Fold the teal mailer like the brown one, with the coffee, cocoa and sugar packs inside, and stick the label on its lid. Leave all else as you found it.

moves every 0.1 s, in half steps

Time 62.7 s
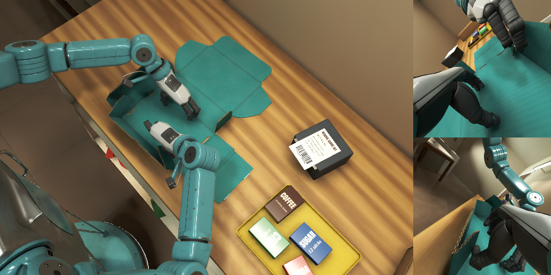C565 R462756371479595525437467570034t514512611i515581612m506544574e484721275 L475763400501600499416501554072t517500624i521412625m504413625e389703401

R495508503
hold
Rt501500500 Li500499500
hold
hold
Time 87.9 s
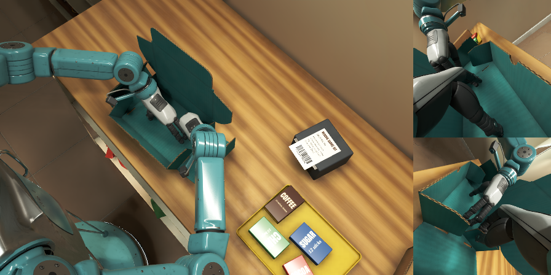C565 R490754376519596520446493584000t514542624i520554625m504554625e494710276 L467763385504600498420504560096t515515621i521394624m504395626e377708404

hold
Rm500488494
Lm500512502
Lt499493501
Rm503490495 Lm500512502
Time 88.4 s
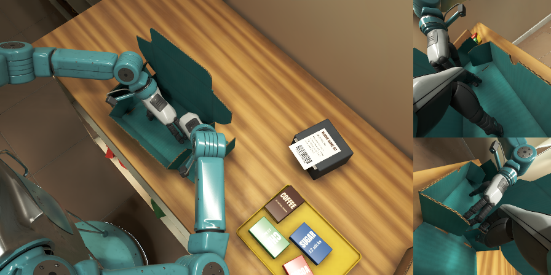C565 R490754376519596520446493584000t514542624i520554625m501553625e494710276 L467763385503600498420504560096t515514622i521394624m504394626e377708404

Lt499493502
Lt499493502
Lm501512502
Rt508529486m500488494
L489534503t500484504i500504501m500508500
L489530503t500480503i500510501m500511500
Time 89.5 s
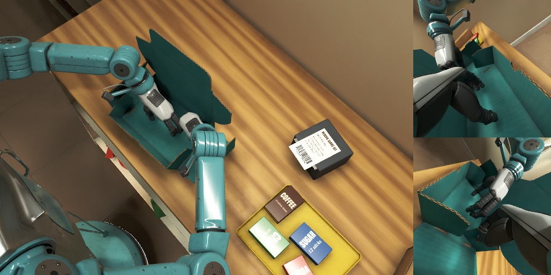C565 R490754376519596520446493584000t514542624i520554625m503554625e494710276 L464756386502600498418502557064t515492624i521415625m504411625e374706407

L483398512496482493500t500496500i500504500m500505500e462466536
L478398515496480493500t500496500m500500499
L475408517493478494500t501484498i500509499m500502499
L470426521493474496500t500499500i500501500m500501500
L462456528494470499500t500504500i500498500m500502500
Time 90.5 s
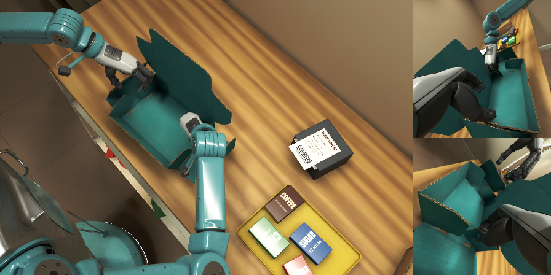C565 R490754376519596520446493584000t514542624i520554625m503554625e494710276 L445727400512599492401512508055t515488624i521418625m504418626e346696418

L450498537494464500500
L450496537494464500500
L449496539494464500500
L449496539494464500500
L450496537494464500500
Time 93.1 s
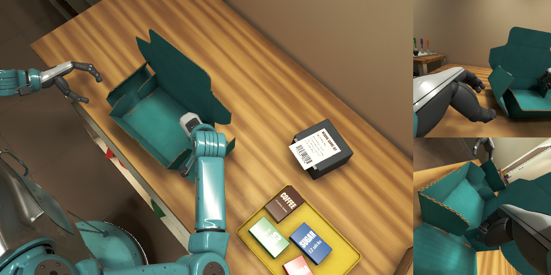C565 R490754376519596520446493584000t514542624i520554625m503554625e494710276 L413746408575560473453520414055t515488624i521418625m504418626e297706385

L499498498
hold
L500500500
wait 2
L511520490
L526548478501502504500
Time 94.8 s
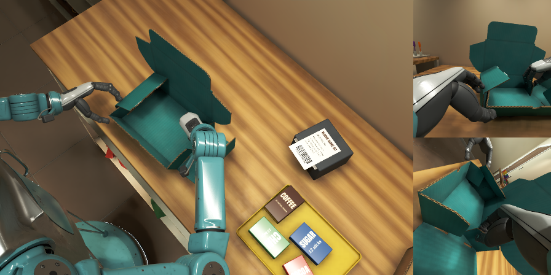C565 R490754376519596520446493584000t514542624i520554625m503554625e494710276 L429748393575562479456524414055t515488624i521418625m504418626e310723375

L505518495
L503516497i501502501
Li500503501
L504514499497502503500
Li499504500
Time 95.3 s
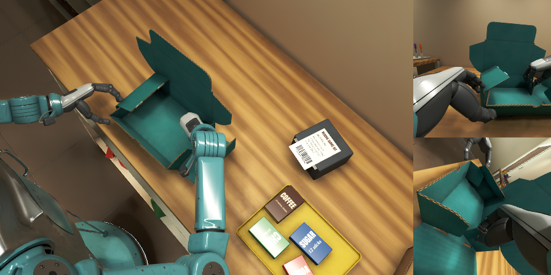C565 R490754376519596520446493584000t515542624i522554625m503553625e494710276 L429749393575563481456526414056t515488624i522417626m504418626e310724373

Lt500499500i499504500
R498510500498500501500 Lt502483500
Lt502482501
Lt503475497
Lt503473494
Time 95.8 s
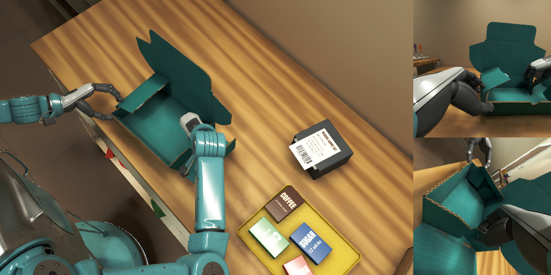C565 R490754376519596520447493584000t515542624i522554625m503553625e494710276 L429749393575563481456526414039t517471625i522417625m504418626e310724373

Lt502474492
Lt501476491
Lt501477489
Lt502478488
Lt503479486
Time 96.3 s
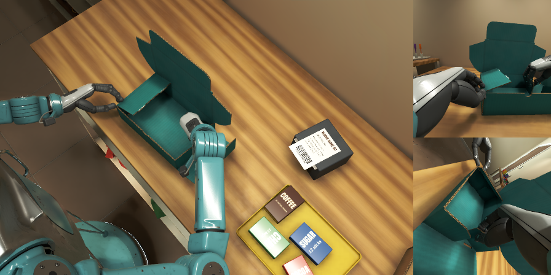C565 R490754376519596520447493584000t515542624i522554625m503553625e494710276 L429749393575563481456526414007t519439614i522414625m504418626e310724373

hold
Lt498508505
R499508498 L503510497
R502500500500500500500
hold
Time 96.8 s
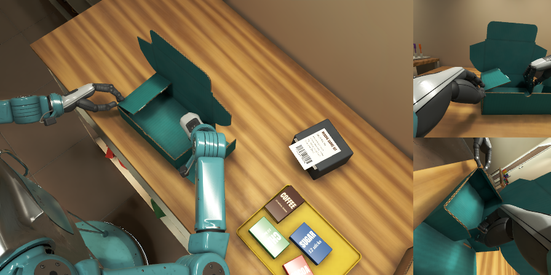C565 R490754376519596520447493584000t515542624i522554625m503553625e494710276 L430749393575563481456526414006t518437614i522414625m504418626e311724373

R500502502 Lt498506502
Lt496510503
Lt500511503
R500500500500500500500 Lt504512503
Lt504501501
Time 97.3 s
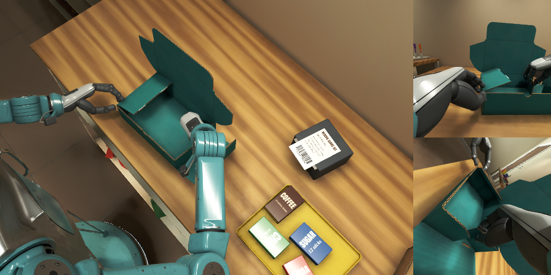C565 R490753376520596520447493585000t515542624i522554625m503553625e494710276 L430749393575563481456526414016t518447616i522414625m504418626e311724373

Lt500494499
Lt498492499
Rt506527487
Rt503513495i498490496m501496498 L503510497504502509500t499497499
Rt500499500i500501500m500501500 L507508496514502520500
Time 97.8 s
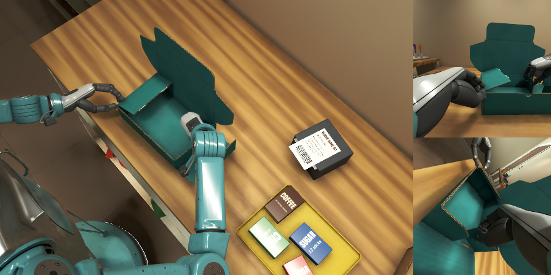C565 R490753376520596520447493585000t515541624i522554625m504553625e494710276 L430749393574565482456527414010t518441616i522414625m504418626e311724374

L509506496522502526500t500497498
Rt500499500i501501500m500502500 L509504496524502529500t500496498
Rt500499500i500502500m500503500 L509504496524502529500t501495497
Rt501498500i500503500m500504500 L509504496526502529500t501495497
R502502500t501491499i500509499m500508500 L509504496526500527500
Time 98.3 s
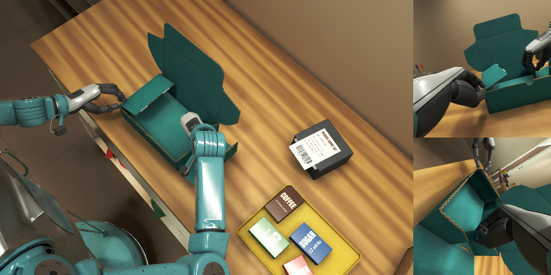C565 R490753376520596520447493584004t515538625i522557626m504557625e494710276 L431749393557582499449535422008t518440615i522414625m504418626e318727377

Rt500485499i500513499m500513500 L507504496524500527500t501496497e539514510
R500492500498500501500t500483500i499516500m500514500 L507504498517500521500t501498498
R499476498i499510500m500511500 L502506499507502512500t500502501
R497454497500498502500 Lt499503502
R498438500t500498500i500501500 Lt499503502
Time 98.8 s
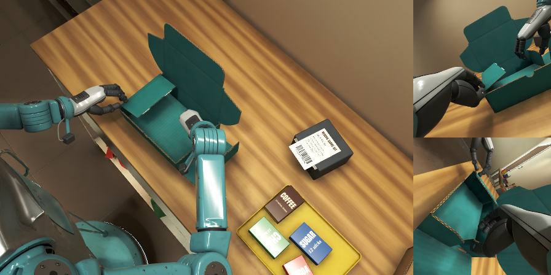C565 R490749376519596519447493584038t515520624i521574625m504573625e495709276 L432749393546588511444538427006t519438613i521416626m504418626e324729378

R490434508501500502500
R477438519502500507500
R458452535505500512500 L500508500500500502500
R441470547507500514500
R431484555508498516500
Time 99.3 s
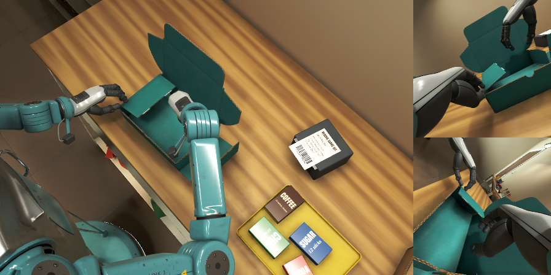C565 R481735382511597523447486584039t515519624i521574625m504574625e495706283 L432749393546588511444539427007t518440614i521416626m504418626e324729378

R428486556510498517500
R426486558512500517500
R426488558510500517500
R446492542507498512500
R477496519505500505500
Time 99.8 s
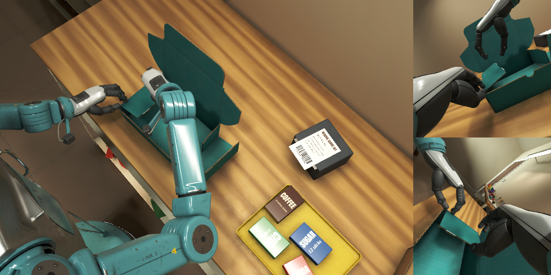C565 R462731397497595531449472581039t515519624i521574625m504574625e487709295 L432749393546588511444539427007t518440614i521416626m504418626e324729378

hold
R500500500
hold
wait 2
R499500498
hold
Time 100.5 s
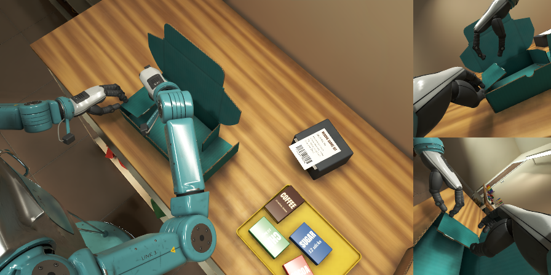C565 R462731397497595532450471581039t515519624i521574625m504574625e487710295 L432749393546588511444539427007t518440614i521416626m504418626e324729378

hold
R497500505498498500500
R477504527487494493500
R459512550479492486500
R456524553477490484500
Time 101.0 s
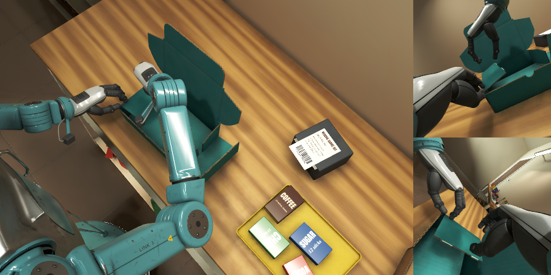C565 R457732402500597524446480581039t515519624i521574625m504574625e484706304 L432749393546588511444539427007t518440614i521416626m504418626e324729378

R465536541479490484500
R480548524484492490500
R488554514491496494500
R497554505
R500552502
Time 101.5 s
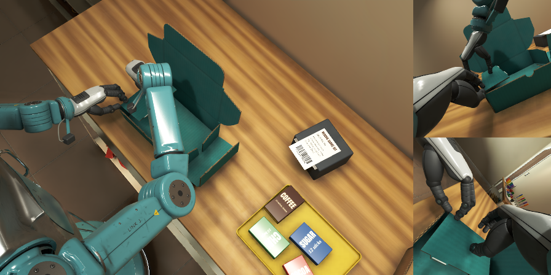C565 R452744408507599512440495580040t515519624i521574625m504574625e476704315 L432749393546588511444539427007t518440614i521416626m504418626e324729378

R500552500502500500500
R500552500503500503500
R500552500505498503500 Lt500501501
R498550500507498506500 Lt500501502
R498532500 Lt500502502
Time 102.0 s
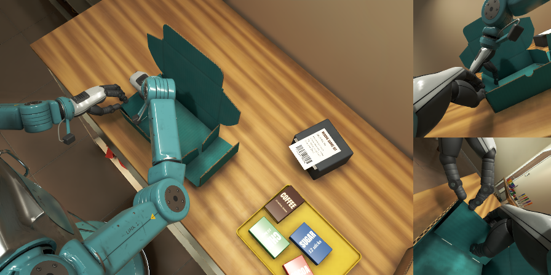C565 R452757408505599516439491579040t515518624i521574625m504574625e473709313 L432749393546588511444539427007t518439615i521417626m504418626e324729378

hold
Rt501502500 Lt500504502
R500502500
Rt501501500i500498500m501498500 Li500503500
R500502502i500496500m501495500 Lt500501501i500501500
R497502503500498500500i500496500 Lt500501500i500499500m500499500
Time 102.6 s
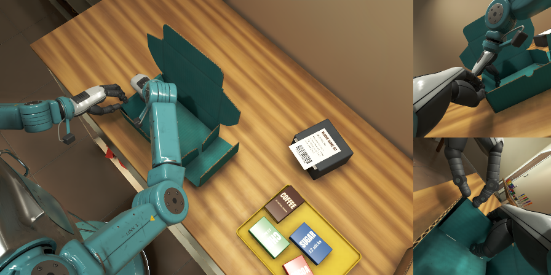C565 R452758408505599516439490579037t515518624i521572625m504571625e472710312 L432749393546588511444538427007t518439615i521417626m504418626e324729378

R497502503500496500500i500496500m500495500 Li500498500m500498500
R497502503500496500500t500501500i500496500m500495500 Lt500503501i500497500m500497500
R497502503500496500500t500501500i500496500m500495500 L500506500t500504501i500497500m500497500
R497502503500496500500i500496500m500495500 Lt499513505i500494500m500494500
R498502501i500496500m500495500e503492505 Lt497537510i500488500m500491500
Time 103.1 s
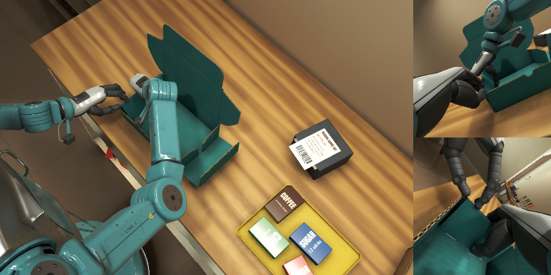C565 R451759409504599516437490577032t515518624i521566625m504564625e471709314 L432749392546588511444538427012t519440614i521413626m504414626e324729378

R498502501500496500500i500496500m500495500e505488505 Lt497553510m500494500
R498504501i500496500m500501500e505490505 L499506498t497557508i500497500m500498500
R497506503500496500500i500496500e502492507 L499512498t498559503i500503500m500502500
Ri500496500e503494505 L503514495t498555501i500505500m500504500
R500512502500496500500i500495500 L504518491t499553499i500505500m500505500
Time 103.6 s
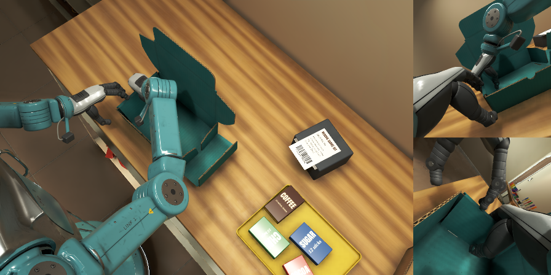C565 R450760409504599516434491575031t515516624i521561626m504564625e473706315 L432748392545589510444537426079t516503623i521407626m504411626e325729379

R497504503t500507499i500497499m500498499e500492506 L516500500500502500500t500510500i500505500m500505500
R498498501500496500500t501517497i499491496m500495498e502488507 L522492501t499482503m500505500
R500498502t503526494i499486494m500492497e503492505 L526492502t499476504i500503500m500504500
R498500501t503526493i499485494m500493497 L527494500i500504500m500504500
Rt504526493i499485494m500493497 L519496499t500493500i500504500m501501500
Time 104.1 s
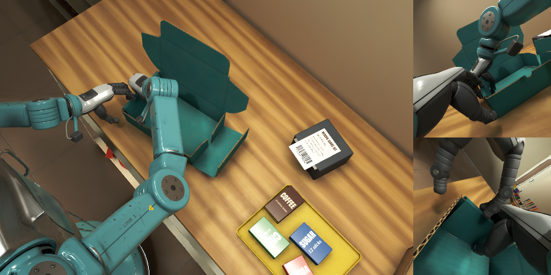C565 R451760410504599516432491573018t513523623i521555624m504560624e473704316 L438747392545589510443537427058t515490625i521414626m503421625e331731379

Ri499487495m500493498 Li500505499
Rt506524493i499488495m500492498 Li500504500
Ri499488495m500492498 Lm501497501
Rt504521494i498488496m500492498
Rt503520494i498488496m501492498 L500500502500502500500m501497500
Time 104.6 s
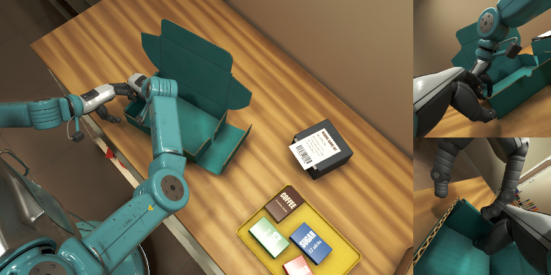C565 R450760410504599516432491573005t515531623i520550623m504554623e473704316 L439746392545589510443537427055t515489625i522418626m504419626e332731379

hold
Rt504521493i500486494m501491497
Rt504522492 L505500497500494500500i499500500
R500502500 L512500493500484500500
R500504500e504494501 L519500488500476500500
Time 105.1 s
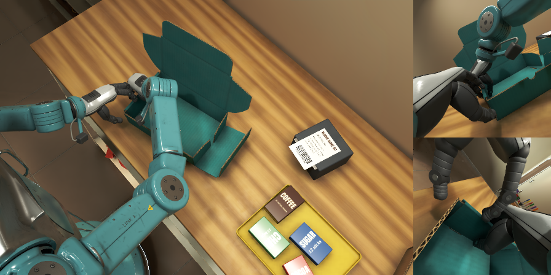C565 R450760410504599516432491573004t514530623i517548623m505552624e473704316 L439746392545589512446537424056t515489625i521418626m504418625e334733377

R500504500e506492501 L524500485500474500500
R498506500t505525492i502487495e504494501 L522504487500480500500
R498506501 L515510491500490498500m501499501
L507516496
Rt507526491i500490495m499492496 L505520497
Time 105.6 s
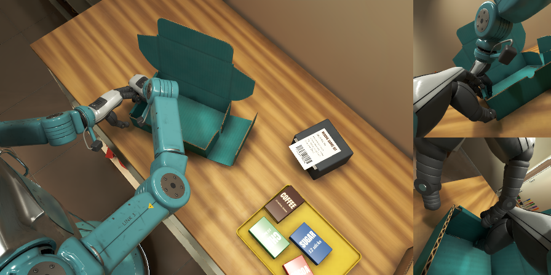C565 R451761410504599516432491573005t513529624i521546624m505552624e474703317 L443748390543588519459538417056t515489625i521418626m504418625e342737368

L503520497
Ri498493496 L503524497i500501500
Rt508527491i495496498 L503528497
Rt509527490i496495497 L505532497
R495498503i498493496 L503528497i498504500m502501501
